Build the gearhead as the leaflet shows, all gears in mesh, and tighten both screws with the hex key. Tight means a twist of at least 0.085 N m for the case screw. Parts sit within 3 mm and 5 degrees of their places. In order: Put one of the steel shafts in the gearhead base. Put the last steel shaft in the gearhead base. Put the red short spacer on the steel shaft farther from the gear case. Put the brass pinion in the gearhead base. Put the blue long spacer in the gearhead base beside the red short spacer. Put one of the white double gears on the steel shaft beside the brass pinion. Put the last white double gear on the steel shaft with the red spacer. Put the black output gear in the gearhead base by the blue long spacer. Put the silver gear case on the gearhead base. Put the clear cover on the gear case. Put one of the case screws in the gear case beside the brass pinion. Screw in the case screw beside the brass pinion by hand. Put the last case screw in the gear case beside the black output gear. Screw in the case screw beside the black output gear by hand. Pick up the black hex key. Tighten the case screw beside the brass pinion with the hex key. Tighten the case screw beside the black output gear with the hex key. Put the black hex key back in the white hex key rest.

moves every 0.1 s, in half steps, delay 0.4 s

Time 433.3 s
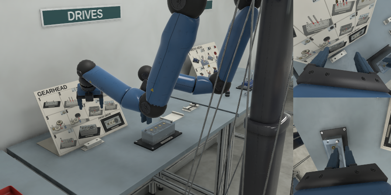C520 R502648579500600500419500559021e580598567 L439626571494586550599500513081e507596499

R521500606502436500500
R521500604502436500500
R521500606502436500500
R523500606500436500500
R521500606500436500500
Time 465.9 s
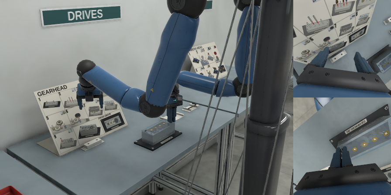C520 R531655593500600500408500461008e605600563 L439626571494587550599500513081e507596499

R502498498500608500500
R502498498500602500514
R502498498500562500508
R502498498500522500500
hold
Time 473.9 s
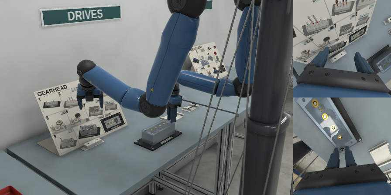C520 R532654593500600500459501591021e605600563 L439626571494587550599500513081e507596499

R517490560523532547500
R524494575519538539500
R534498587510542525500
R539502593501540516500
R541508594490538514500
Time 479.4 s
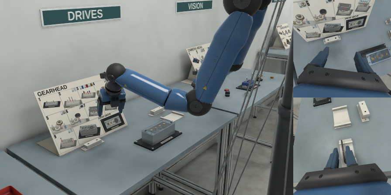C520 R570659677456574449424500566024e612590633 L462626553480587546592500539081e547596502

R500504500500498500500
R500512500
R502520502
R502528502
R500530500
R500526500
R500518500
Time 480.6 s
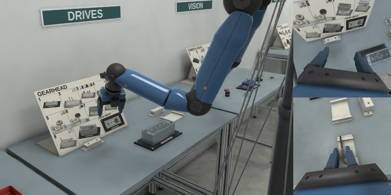C520 R570667677457574449424500565024e611587638 L462626553480587546592500539081e547596502

hold
hold
hold
hold
hold
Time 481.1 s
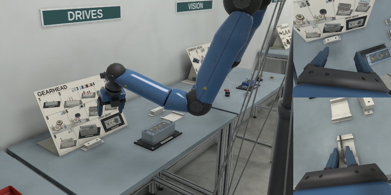C520 R571668678457574449424500565023e610587638 L462626553480587546592500539081e547596502

hold
R500490500
R500480500
R500468500504502499500
R498456500510502498500
R498454498522502496500
R496456499533504494500
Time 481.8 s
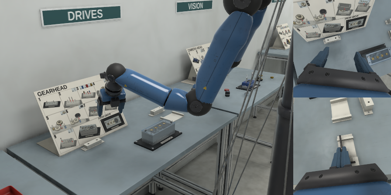C520 R571667678457574449424500565005e611587638 L462626553480587546592500539081e547596502

R496456499541504493500
R494454501551500491500
R494454503563498489500
R492450503569492488500
R487444494577480486500
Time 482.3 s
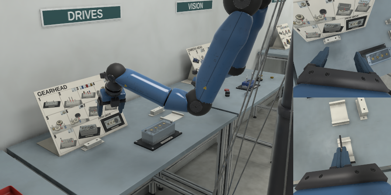C520 R570657678458582460425494566005e613594622 L462626553480587546592500539081e547596502

R479442483578464484500
R467454461564444481500
R455472441547430477500
R444490427533420478500
R439500418522416478500
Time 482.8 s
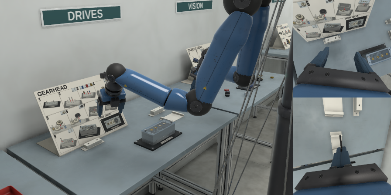C520 R568643678469594516419465547005e618600596 L462626553480587546592500539081e547596502

R438502414520414478500
R437500412521414480500
R437500410522416484500
R437500410524416486500
R437500410526416487500
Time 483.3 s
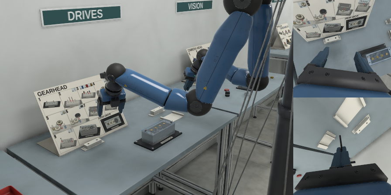C520 R555636661467588535407477470005e627600583 L462626553480587546592500539081e547596502

R437500412526418487500
R437502412526418487500
R437502412528416487500
R437500410530414486500
R437500410530414486500
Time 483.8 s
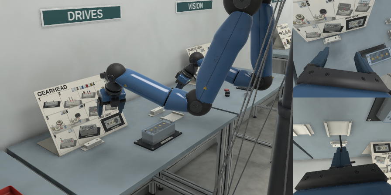C520 R537635636457587525457505410005e631600585 L462626553480587546592500539081e547596502

R437500410533410490500
R437500410533408492500
R439500409536406496500
R439500411534404498500
R444500414528408495500
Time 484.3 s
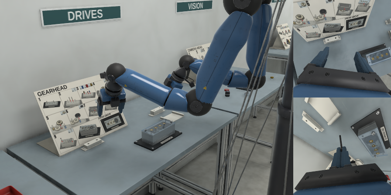C520 R520636612454588514536533413005e624600590 L462626553480587546592500539081e547596502

R451502419516416489500
R466504433494432477500
R481502449473448462500
R493500461457460451500
R501496469447466444500
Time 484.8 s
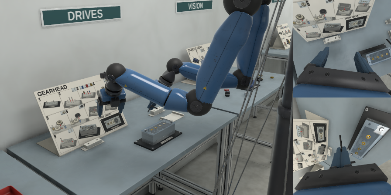C520 R505636590452588501585547479005e610600590 L462626553480587546592500539081e547596502

R504494479450472450500
R505494485456476459500
R506496487461480466500
R502502489469484473500
R501510494478488482500
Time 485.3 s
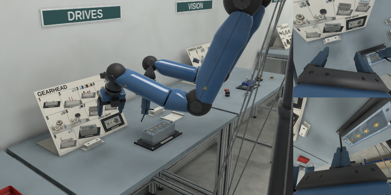C520 R499637573494591458595517525005e582592593 L462626553480587546592500539081e547596502

R501512496488494492500
R502512500
R502508502500500500500
hold
hold
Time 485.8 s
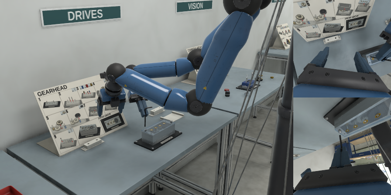C520 R500637569529568433592500540005e559577599 L462626553480587546592500539081e547596502

hold
hold
R500502500
R498504502500498498500
R498504502
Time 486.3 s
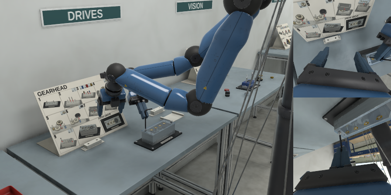C520 R500639569530567432592500540005e558575599 L462626553480587546592500539081e547596502

R500504500
hold
R500502500
hold
R502500498
hold
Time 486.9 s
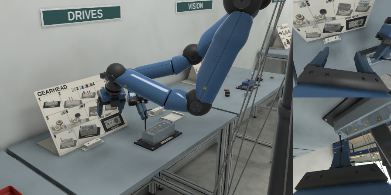C520 R500640570531566432591499541005e556573599 L462626553480587546592500539081e547596502

hold
R502502498
R502502498500504500500
R500504498500516500500
R500504500500528500500
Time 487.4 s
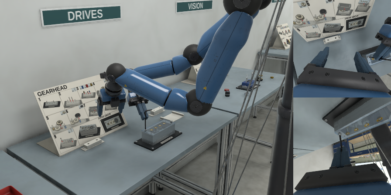C520 R500640570531567432591499541005e556573599 L462626553480587546592500539081e547596502

R500504500500534500500
R500506500500536500500
R500506498500534500500
R500506498500532500500
R502506498500520500500
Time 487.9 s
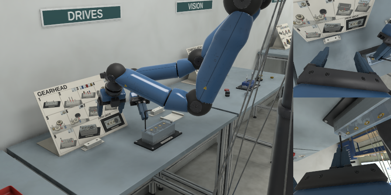C520 R500640570521567429596499527005e562579600 L462626553480587546592500539081e547596502

hold
hold
R500504498502518498500
R500504498502534498500
R502504500500538500500
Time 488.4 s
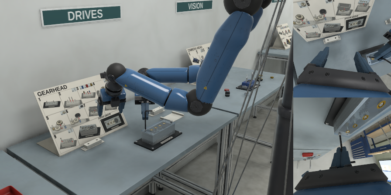C520 R500640570502567425600500502005e576588599 L462626553480587546592500539081e547596502

R502504500500538500500
R500504498500538500500
R500504498500538500500
R500504498500538498500
R500504498500536498500
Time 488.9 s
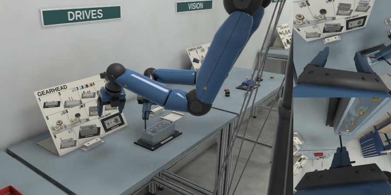C520 R500640570487567427598500483005e585593598 L462626553480587546592500539081e547596502

R500504498500538498500
R500504500500538498500
R502504500500538500500
R502504500498538500500
R500504498498538498500
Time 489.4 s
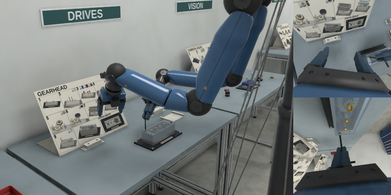C520 R499641570460567438584500446005e600598594 L462626553480587546592500539081e547596502

R500504498500538498500
R500500498500536498500
R500500500498536500500
R502500500498538500500
R502500498498538500500
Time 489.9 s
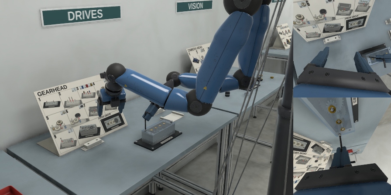C520 R499641570440567456559500419005e613600591 L462626553480587546592500539081e547596502

R500500498498536498500
R500500500498536498500
R502500500500538498500
R502500498500538498500
R502500498498536498500
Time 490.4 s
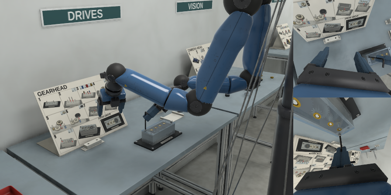C520 R499641570428566480527500404005e621601591 L462626553480587546592500539081e547596502

R500500500498536500500
R500500500498538500500
R500500498498538498500
R500500498498536498500
R502500500498534500500
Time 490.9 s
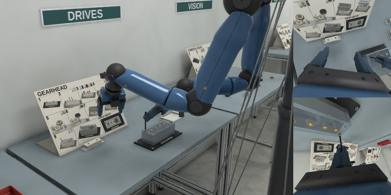C520 R499641570426567507491501400004e619601590 L462626553480587546592500539081e547596502

R502500498498522500500
hold
hold
R502498498498492500500
R500494498498482498500
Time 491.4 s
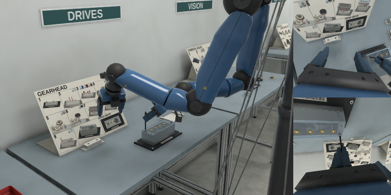C520 R499641570432567531459500409004e612600587 L462626553480587546592500539081e547596502

R500492498498474498500
R502492498500468500500
R502496498500464502500
R500496500500462500500
R500496502500464500500
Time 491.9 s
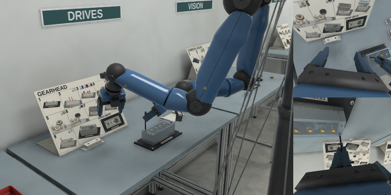C520 R499641570431568525465500406004e613600587 L462626553480587546592500539081e547596502

R500494502500466500500
R502490502500478500500
R505486503500490498500
R512480508503486493500
R521474517506474487500
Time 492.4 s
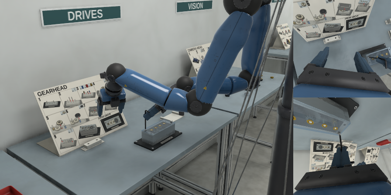C520 R500639570426568501499500400004e619601590 L462626553480587546592500539081e547596502

R533474527507458482500
R542474531509446480500
R549476534507436482500
R551480536503430485500
R551490538499428492500
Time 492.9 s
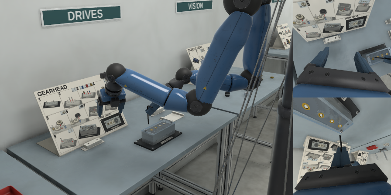C520 R503634572433573487520502402004e621601591 L462626553480586546592500539081e547596502

R551500538493428495500
R551510538490430500500
R551518538487432504500
R549524534483440505500
R542526529481450507500
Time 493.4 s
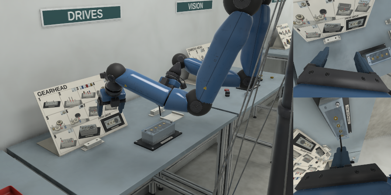C520 R516629581457580458570500428004e617600591 L462626553480587546592500539081e547596502

R528528521485466507500
R519526513491480504500
R509520506496490501500
R502514502
R500508500
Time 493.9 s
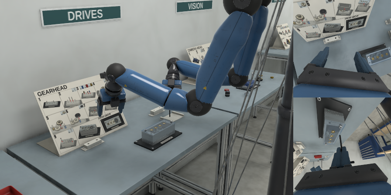C520 R529634590487570430598498480004e608600597 L462626553480587546592500539081e547596502

hold
hold
hold
hold
R502502502
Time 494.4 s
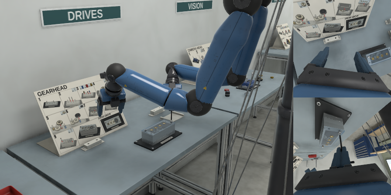C520 R531639592493567426599499490004e606599598 L462626553480587546592500539081e547596502

R503504504502500500500
R500506502
R500506500
hold
R500502500
R500502498
R501500496
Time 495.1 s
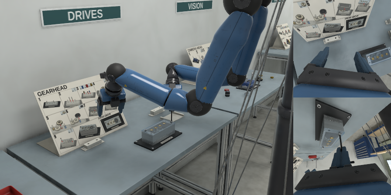C520 R531640593493567426599499490004e606599598 L462626553480587546592500539081e547596502

R501500496
hold
hold
R501502496498502500500
R500502498498514500500
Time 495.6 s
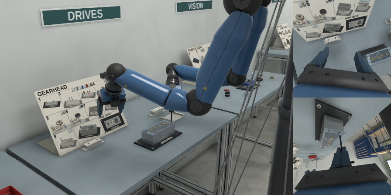C520 R531640592492568427599500489004e606599598 L462626553480587546592500539081e547596502

R500504500498528500500
R500504500500534500500
R500500500500536500500
R500500500500536500500
R500500500500532500500
R500500500498518500500
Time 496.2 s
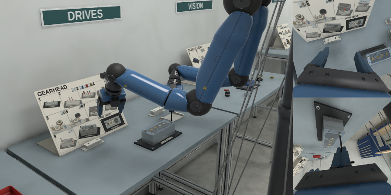C520 R531641593484567427598500479004e610600596 L462626553480587546592500539081e547596502

hold
hold
R500500498500514498500
R500500498500530500500
R500500498500536502500
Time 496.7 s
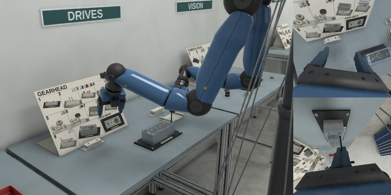C520 R531641593464567435587500451004e621601590 L462626553480586546592500539081e547596502

R500500500500536500500
R500500500500536500500
R500500500500536500500
R500500500498536498500
R500500500498536498500
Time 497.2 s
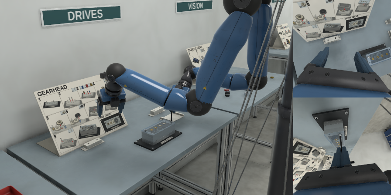C520 R531641593453567443577500436004e628600586 L462626553480587546592500539081e547596502

R500500500500534500500
R500500500500534500500
R500500500500536500500
R500500500500536500500
R500502500498536498500
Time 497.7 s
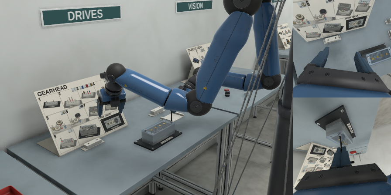C520 R531641593436567463550500414004e641598581 L462626553480587546592500539081e547596502

R500502502498536498500
R500502500500536498500
R500500500500534500500
R500500500498520500500
hold
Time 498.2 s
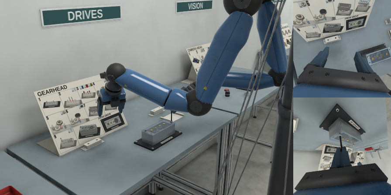C520 R531641593427567486519500402004e651595584 L462626553480587546592500539081e547596502

hold
hold
R500498500500496498500
R500494500500486498500
R502492500500474500500
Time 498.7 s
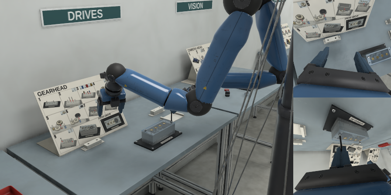C520 R531641593426567502497500400004e654594590 L462626553480587546592500539081e547596502

R502490500500468500500
R502492500500466500500
R502496498500464500500
R500496498500464500500
R498496500500466500500
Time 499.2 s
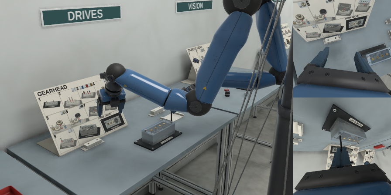C520 R531640593426567494508500400004e653594587 L461626553480587546592500539081e547596502

R498490502500478500500
R503486506498494498500
R511480518491504494500
R520480535481512487500
R529486560469522477500
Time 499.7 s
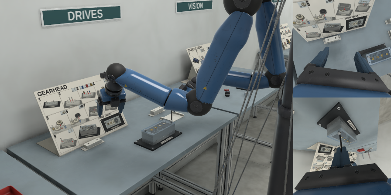C520 R531639593432567470540499408004e645597581 L462626553480587546592500539081e547596502

R536494579459530467500
R540498588452542460500
R541502592445552455500
R544502596441564452500
R544502596441572452500
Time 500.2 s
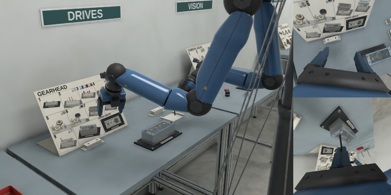C520 R535634601437569464533482407004e639598578 L462626553480586546592500539081e547596502

R543510594441578452500
R541522592443582451500
R539534593445580451500
R539544591447576453500
R540548588449570452500
